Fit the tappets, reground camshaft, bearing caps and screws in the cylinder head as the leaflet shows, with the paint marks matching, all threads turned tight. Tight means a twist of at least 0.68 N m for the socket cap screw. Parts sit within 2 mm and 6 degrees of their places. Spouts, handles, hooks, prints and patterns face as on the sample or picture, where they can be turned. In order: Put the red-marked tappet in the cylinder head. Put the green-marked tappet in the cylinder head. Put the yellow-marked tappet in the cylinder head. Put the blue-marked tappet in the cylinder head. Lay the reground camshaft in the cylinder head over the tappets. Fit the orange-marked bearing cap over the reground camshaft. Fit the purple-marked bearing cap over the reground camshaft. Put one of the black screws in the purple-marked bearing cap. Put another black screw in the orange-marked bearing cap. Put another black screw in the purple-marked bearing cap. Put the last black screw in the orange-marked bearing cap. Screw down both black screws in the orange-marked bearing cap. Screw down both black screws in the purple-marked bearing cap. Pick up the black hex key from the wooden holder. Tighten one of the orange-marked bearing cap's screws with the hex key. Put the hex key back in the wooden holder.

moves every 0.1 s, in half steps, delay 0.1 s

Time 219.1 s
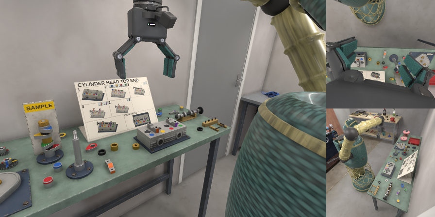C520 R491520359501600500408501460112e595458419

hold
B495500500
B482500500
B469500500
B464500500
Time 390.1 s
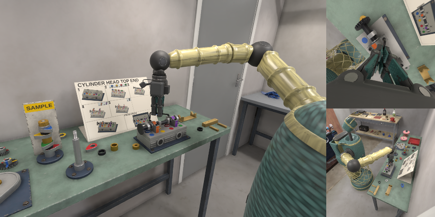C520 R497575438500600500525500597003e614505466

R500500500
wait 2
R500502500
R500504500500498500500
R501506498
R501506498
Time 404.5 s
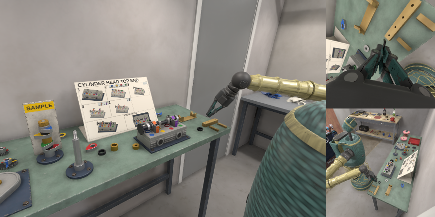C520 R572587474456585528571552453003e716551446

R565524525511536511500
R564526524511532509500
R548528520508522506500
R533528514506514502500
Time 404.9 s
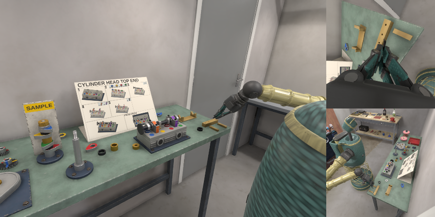C520 R586593480458578546552562441003e727569436

R515518506
R504506502500502500500
hold
hold
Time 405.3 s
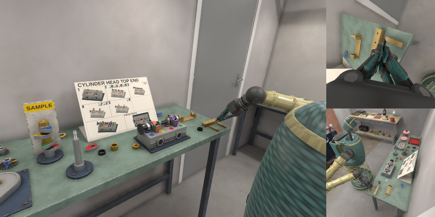C520 R590597482460577550547564439003e730575432

hold
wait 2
R497512497
R497524497502502501500
R498524499
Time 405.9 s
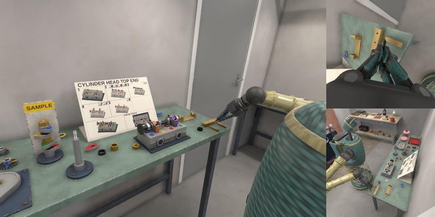C520 R590599481460577550547564439003e730575432

R498518499498500499500
R501514498487500490500
R502510496477500482500
R500510494472500478500
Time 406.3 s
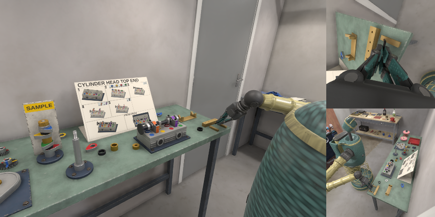C520 R590603481462579548548561437003e729574433

R500516494469500476500
R502522494464500476500
R501526498464500476500
R500528500466500477500
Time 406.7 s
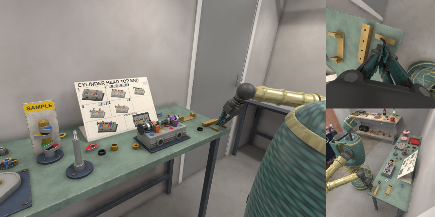C520 R591604480479594528557535426004e720558443

R498524499466500477500
R498518499469500476500
R498518499472500478500e450460536
R498516499481500488500e470478520
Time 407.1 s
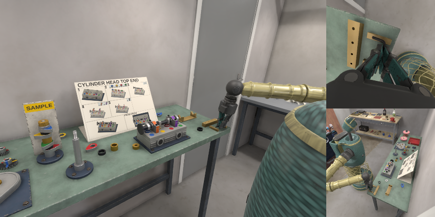C520 R591608480496600506561507421004e709547451

R500510500491500496500e491496507
Re497498501
hold
hold
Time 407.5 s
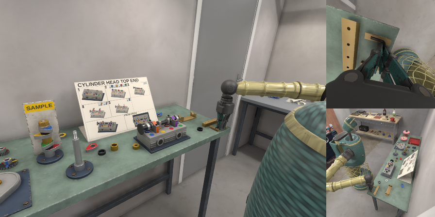C520 R591609480500600501560501420004e708546452

hold
R499504497
R498506499
hold
R501508498
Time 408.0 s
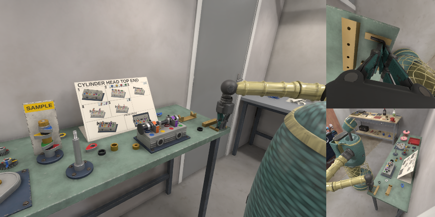C520 R591609480500600501560501420004e708546452

R501508498
R501508498
R500500500
hold
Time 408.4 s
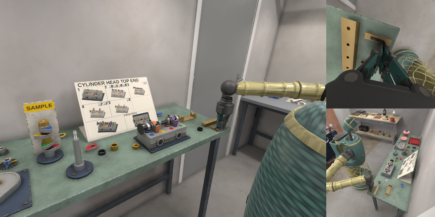C520 R591609480500600501561501420004e708546452

hold
R499500497
hold
hold
R499500497500500500513
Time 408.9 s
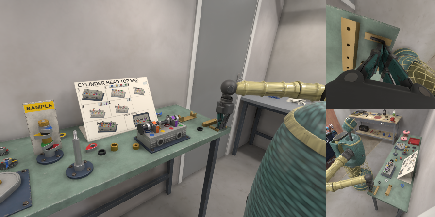C520 R591609480500600500560500420004e708546452

hold
hold
hold
hold
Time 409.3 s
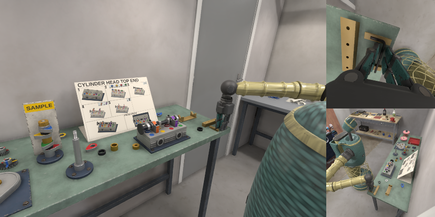C520 R591609480500600500560500420019e708546452

hold
R500488500
R498472499
R497452497
R495436496
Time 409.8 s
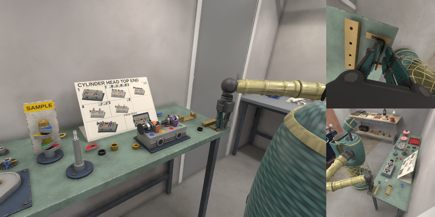C520 R591603480500600500560501420019e708545452

R494422493
R490414492
R486412488
R482414486498500499500
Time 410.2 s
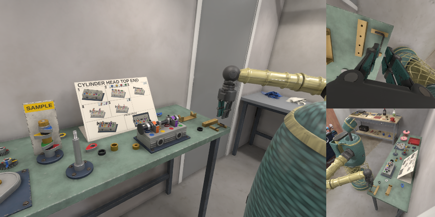C520 R589588479499600500560501420019e707540452

R482424486
R484436487
R489454491
R492470494
